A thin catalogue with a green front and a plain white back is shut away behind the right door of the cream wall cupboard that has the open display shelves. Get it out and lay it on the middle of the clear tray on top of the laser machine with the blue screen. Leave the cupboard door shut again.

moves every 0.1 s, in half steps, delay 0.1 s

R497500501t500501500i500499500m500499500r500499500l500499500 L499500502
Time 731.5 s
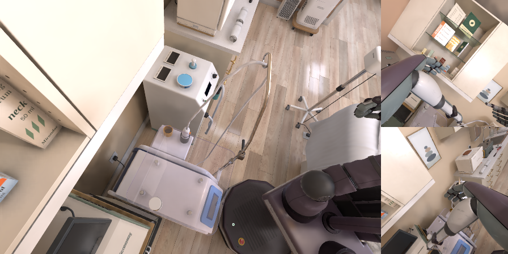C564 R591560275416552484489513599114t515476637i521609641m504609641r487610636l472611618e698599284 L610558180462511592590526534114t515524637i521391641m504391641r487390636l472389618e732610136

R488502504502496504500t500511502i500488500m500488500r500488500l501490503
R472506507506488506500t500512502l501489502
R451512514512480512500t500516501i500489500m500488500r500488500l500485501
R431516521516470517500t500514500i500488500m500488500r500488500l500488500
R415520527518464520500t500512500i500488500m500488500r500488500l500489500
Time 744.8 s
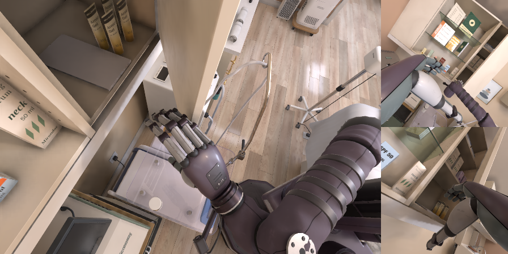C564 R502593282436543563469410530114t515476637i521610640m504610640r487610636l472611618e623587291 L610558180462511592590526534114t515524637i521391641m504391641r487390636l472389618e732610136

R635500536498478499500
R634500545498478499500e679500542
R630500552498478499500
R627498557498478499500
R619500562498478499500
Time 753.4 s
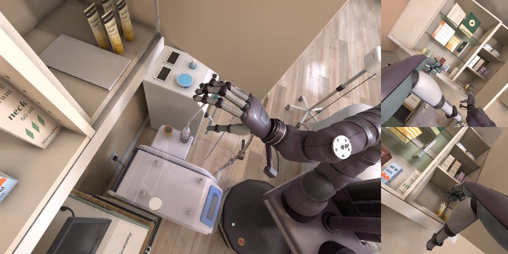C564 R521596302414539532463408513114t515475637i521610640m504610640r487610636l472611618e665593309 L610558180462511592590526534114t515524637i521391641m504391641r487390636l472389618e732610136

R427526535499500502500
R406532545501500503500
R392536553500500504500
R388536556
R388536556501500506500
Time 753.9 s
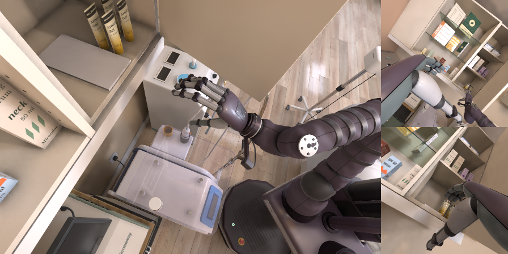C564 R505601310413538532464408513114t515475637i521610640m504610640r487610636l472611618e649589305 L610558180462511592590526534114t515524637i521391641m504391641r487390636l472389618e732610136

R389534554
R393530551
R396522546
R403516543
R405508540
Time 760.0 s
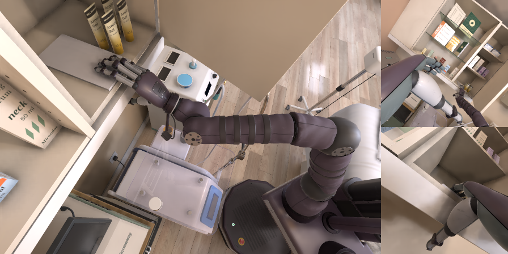C564 R460612330412534534467406509114t515475637i521616639m504616639r487614635l472613617e603596291 L610558180462511592590526534114t515524637i521391641m504391641r487390636l472389618e732610136

R502522497i499489503m500489502r500494501l500497502
R503522495i500487504m500488502
R505522491i500486504m500487502r500493501l500497502
R509522489i500485504m500486502r501492501
R510522487i499484503m500485501r501492501
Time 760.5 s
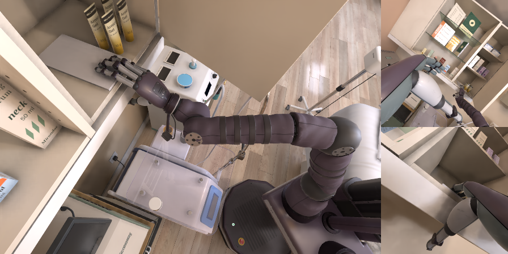C564 R461612330412534534467406509114t515475637i521616639m504615640r487613635l471612617e604595291 L610558180462511592590526534114t515524637i521391641m504391641r487390636l472389618e732610136

R511524486i499483503m501484501r501492502l501497502
R511524486i500482503m501483501r501492502
R509524485i500482503m501483501r501492502
R511524483i500481503m501482501r500491501
R511526483i500481503
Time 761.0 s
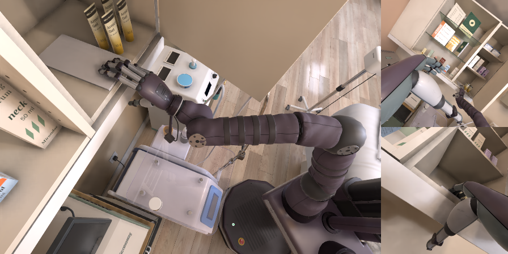C564 R463612328412534534467406510114t515476637i521613640m504613640r488611636l472609619e607594291 L610558180462511592590526534114t515524637i521391641m504391641r487390636l472389618e732610136

R512526481i500481503m501482501l500502499
R511526483i500480503m501482501
R509526482m501481501r501492502
R509528482i501479504
R509528482i501479503m501481500
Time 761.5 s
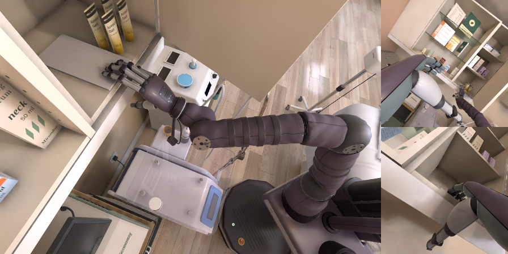C564 R465611326412533534468406510114t515476637i520612640m504612640r487610636l472611618e609593292 L610558180462511592590526534114t515524637i521391641m504391641r487390636l472389618e732610136

R509528482m501481500
R510528480m501481500
R510530480i500479503m500481500r501493501
R509530482m500481501
R507530481i500479503
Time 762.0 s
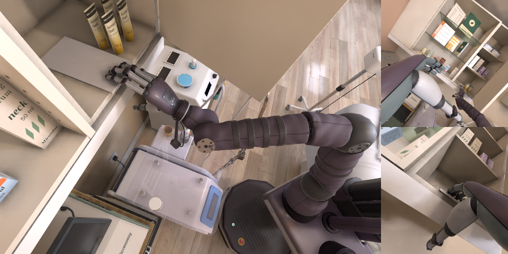C564 R468611324412533534468406510114t515476637i521611640m504610640r488609636l472611618e611592292 L610558180462511592590526534114t515524637i521391641m504391641r487390636l472389618e732610136

R507530481m500481501r501494501
R507530481
R508528484i501478504m501481501
R504516486m501480501r501495501
R499498490
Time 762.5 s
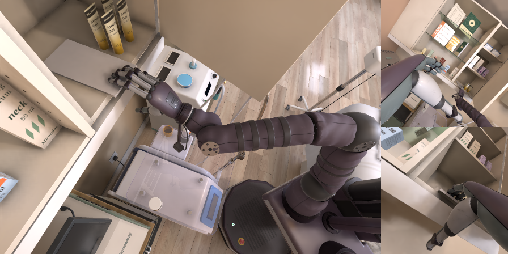C564 R470611322412533534469406510114t515476637i521610641m504610640r488609636l472611618e614591293 L610558180462511592590526534114t515524637i521391641m504391641r487390636l472389618e732610136

R498478492i500479503
R498462492i500481502m500484500r500498500
R500466493i500486501r499503499
Ri501493500m500496499r499505499
Ri501501500m500506500r499505499
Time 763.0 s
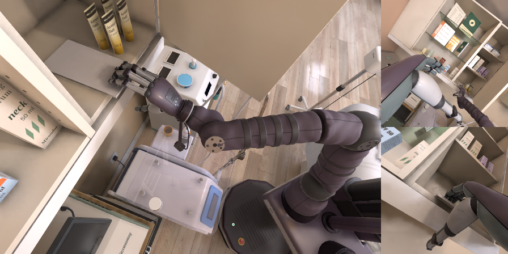C564 R469606320413536533466407511102t515476637i521592643m504592641r488606636l472611618e616591293 L610558180462511592590526534114t515524637i521391641m504391641r487390636l472389618e732610136

Ri500508499m500515500
Ri500515498m500514500r500501500
Ri499514498m500509499
R503498499i500509498m500504499
Ri500504499
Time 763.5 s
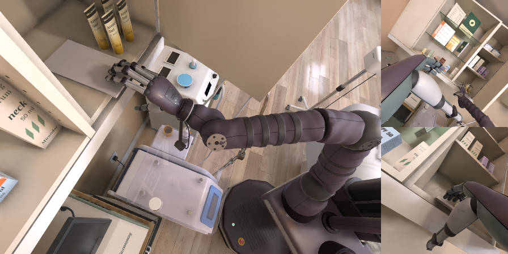C564 R469605320413536533465407511114t515475637i521607641m504608641r487610636l472611618e616590293 L610558180462511592590526534114t515524637i521391641m504391641r487390636l472389618e732610136

hold
hold
hold
hold
hold
R502498501
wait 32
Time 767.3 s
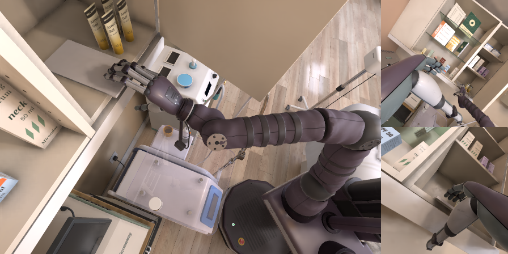C564 R469605320413536533465407510114t515476637i521609641m504609640r487610636l472611618e616590293 L610558180462511592590526534114t515524637i521391641m504391641r487390636l472389618e732610136

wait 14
R502498513485500505500
R503498525469500509500
R503498537457500513500
R503498542451498514500
R501498540451498514500
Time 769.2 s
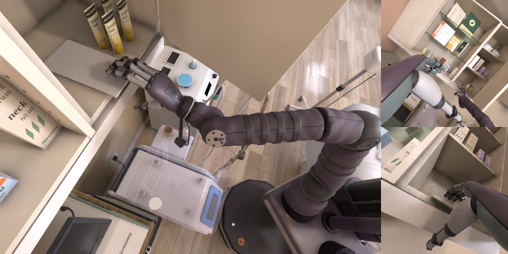C564 R469605324411537527470408525114t515476637i521609641m504609640r487610636l472611618e615591294 L610558180462511592590526534114t515524637i521391641m504391641r487390636l472389618e732610136

R499498539452500513500
R492504532466500510500
R484512526480500506500
R486522515491500504500
R490528505
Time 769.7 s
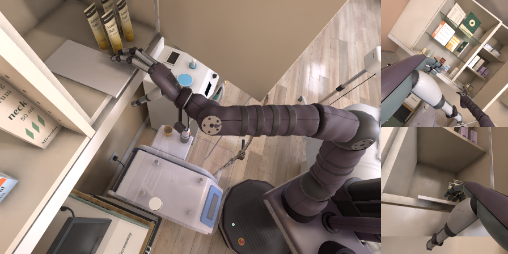C564 R467606330408536517476416548114t515476637i521609641m504609640r487610636l472611618e612592294 L610558180462511592590526534114t515524637i521391641m504391641r487390636l472389618e732610136

R497528498
R498528492
R497526489
R497522489m499495501
R499520486m499493502l500496502
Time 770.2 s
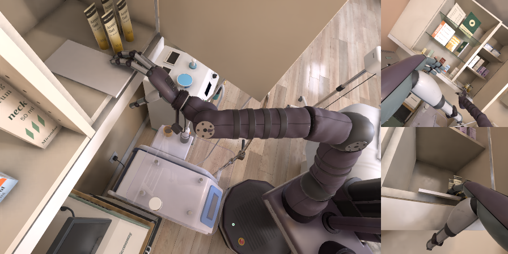C564 R467609330408534518477415548114t515476637i521610641m505615639r488613635l472615616e610593293 L610558180462511592590526534114t515524637i521391641m504391641r487390636l472389618e732610136

R502518485m499491502r500495501l500495503
R504516482m499489502r500494501
R507516481m499487502r500493501
R508516479m499486502r500492501l501493504
R508516479m499485502l501492504
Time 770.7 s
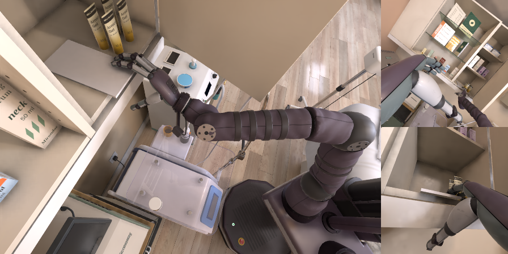C564 R468609328408534518478415547114t515475637i521610640m504616640r488614635l472614616e612592293 L610558180462511592590526534114t515524637i521391641m504391641r487390636l472389618e732610136

R510516480m499484502r500492502
R510518480m499484501r500492502l501493504
R510518480m499483501r500491502
R510518480m499482501
R509518482
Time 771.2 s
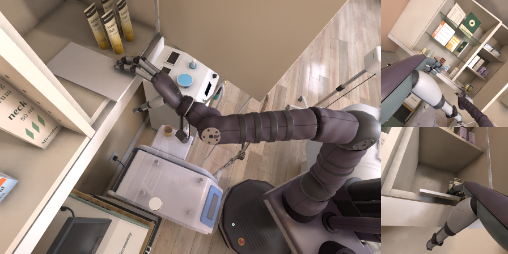C564 R470609326408534518478415547114t515476637i521610641m504615640r488612635l472608620e614591294 L610558180462511592590526534114t515524637i521391641m504391641r487390636l472389618e732610136

R509516482m499480501r500490502l500501499
R506504487m499479501l500504498
R504490493r499489502l499505497
R502468497m499478500
R502454497
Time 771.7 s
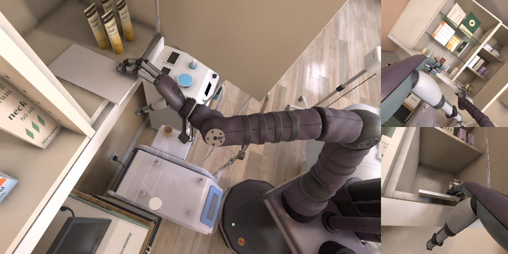C564 R472608324408534517477415548114t515476637i521610641m504609641r487608636l472609619e616591294 L610558180462511592590526534114t515524637i521391641m504391641r487390636l472389618e732610136

R502460497
R504472498m499493500r501501500l500504498
Rm500508501r501506499
Rm500515501r500508499
Rm501514500r500506499
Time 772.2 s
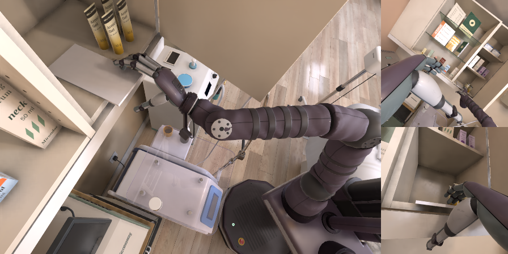C564 R472602324408536517476416549113t515476637i521610641m503598641r488606637l472610619e618590295 L610558180462511592590526534114t515524637i521391641m504391641r487390636l472389618e732610136

Rm501508499
hold
hold
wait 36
R501498498504500500500t500511502i500495500m500495500r500495500l500496502
R502496497508502502500
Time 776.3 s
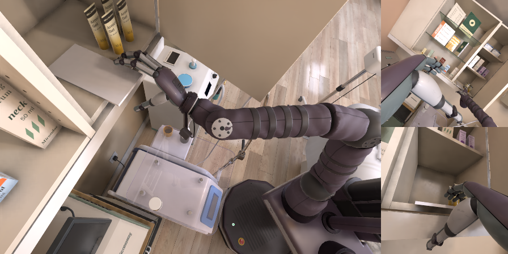C564 R472602324408536517476416549114t515476637i521609641m504609640r487610636l472611618e618590295 L610558180462511592590526534114t515524637i521391641m504391641r487390636l472389618e732610136

R501496494512504503500t500509501i500495500m500495500r500495500
R502494492516504505500t500506500i500495500m500495500r500495500l500494501
R502494492518504504500t500506500i500495500m500495500r500495500
R502494492520504505500t500507500i500495500m500495500r500495500l500495500
R502494492519504507500t500506500i500495500m500495500r500495500l500496499
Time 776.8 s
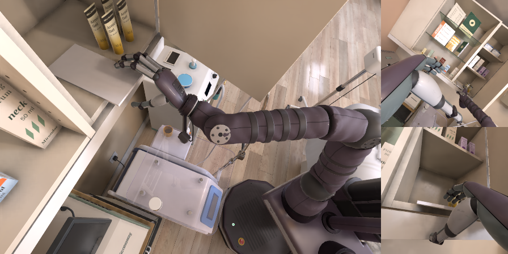C564 R472601323408532522479411541094t515491639i521600641m504600640r488601636l472601621e617590294 L610558180462511592590526534114t515524637i521391641m504391641r487390636l472389618e732610136

R504494490519504507500t500506500i500495500m500495500r500495500l500496500
R504494490519504507500t500505500i500495500m500495500r500495500l500495500
R504494490520504505500t500505500i500495500m500495500r500495500l500495500
R502492492522506506500t500504500i500495500m500495500r500495500l500496500
R502494492520506505500t500504500i500495500m500495500r500495500l500496500
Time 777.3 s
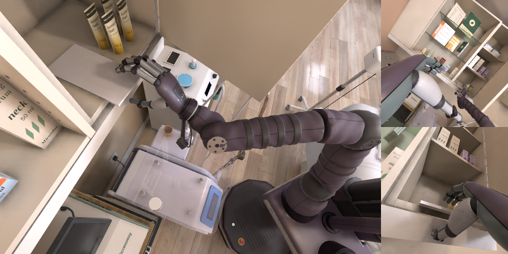C564 R472600322407524529484406529077t515500639i521592640m504592640r488593636l472593621e616590293 L610558180462511592590526534114t515524637i521391641m504391641r487390636l472389618e732610136

R502494492519504507500t500504500i500495500m500495500r500495500l500495500
R502494492519504507500i500495500m500495500r500495500
R504492493519504507500i500495500m500495500r500495500l500495500
R502494492520504505500i500495500m500495500r500495500l500495500
R502494492520504505500t500496500i500495500m500495500r500495500l500495500
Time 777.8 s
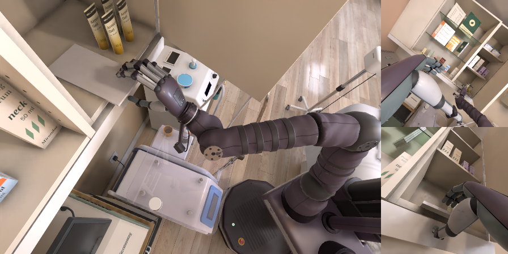C564 R472598320408516535489402516064t515505639i521584640m504584640r488585636l472586621e614591292 L610558180462511592590526534114t515524637i521391641m504391641r487390636l472389618e732610136

R502494492520504505500i500495500m500495500r500495500l500495500
R502494492517504506500i500495500m500495500r500495500l500495500
R503496495513504506500i500495500m500495500r500495500l500495500
Ri500495500m499495500r500495500l500495500
Ri500495500m499495500r500495500l500495500
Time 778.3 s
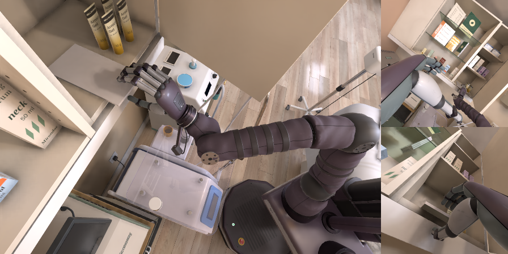C564 R472597319408508539493400504060t515501639i521576641m504576640r488577636l472578621e612592292 L610558180462511592590526534114t515524637i521391641m504391641r487390636l472389618e732610136

R502498501i500495500m500495500r500495500l500495500
Ri500495500m500495500r500495500l500495500
Ri500495500m500495500r500495500l500495500
R500498500i500495500m500495500r500495500l500495500
Ri500495500m500495500r500495500l500495500
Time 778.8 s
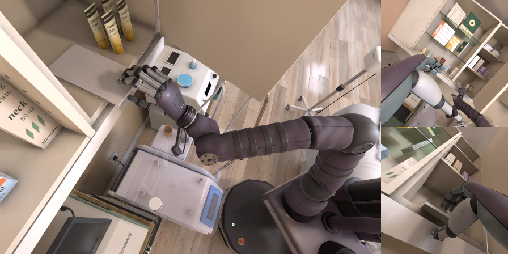C564 R472597319408507539494400503052t516501639i521568641m504568640r488569636l472570621e612592292 L610558180462511592590526534114t515524637i521391641m504391641r487390636l472389618e732610136

Ri500495500m500495500r500495500l500495500
R499498502i500495500m500495500r500495500l500495500
Ri500495500m500495500r500495500l500495500
R498498503i500495500m500495500r500495500l500495500
R498498503i500495500m500495500r500495500l500495500
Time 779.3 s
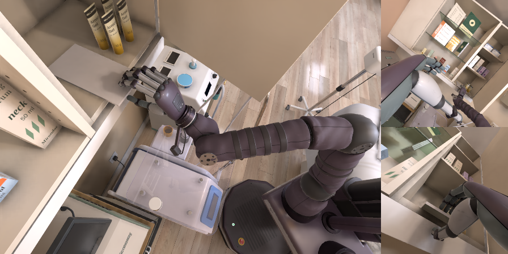C564 R472597319408507539494400503044t516501639i521560641m504560640r488560636l472562621e611592291 L610558180462511592590526534114t515524637i521391641m504391641r487390636l472389618e732610136

R496498502i500495500m500495500r500495500l500495500
R496498502i500495500m500495500r500495500l500495500
Ri500495500m500495500r500495500l500495500
R499498502i500495500m500495500r500495500l500495500
R499498502i500495500m500495500r500495500l500495500
